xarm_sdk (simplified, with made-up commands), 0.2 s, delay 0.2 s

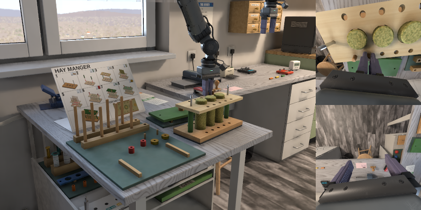R 254 -299 1152, 0 0 -100, 0 100 0, 94. L 255 242 903, 0 0 -100, 35 94 0, 11. Base. Camera -493 1309 1253, 67 -68 -30, -71 -71 0
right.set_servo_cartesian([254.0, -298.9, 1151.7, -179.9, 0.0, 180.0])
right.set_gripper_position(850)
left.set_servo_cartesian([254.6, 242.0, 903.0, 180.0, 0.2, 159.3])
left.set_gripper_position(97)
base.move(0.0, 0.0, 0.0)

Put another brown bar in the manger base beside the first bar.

right.set_servo_cartesian([254.0, -299.0, 1151.9, -180.0, 0.0, 180.0])
left.set_servo_cartesian([254.6, 241.7, 900.6, 180.0, 0.2, 159.3])
left.set_gripper_position(233)
base.move(-0.1, 0.0, 0.0)
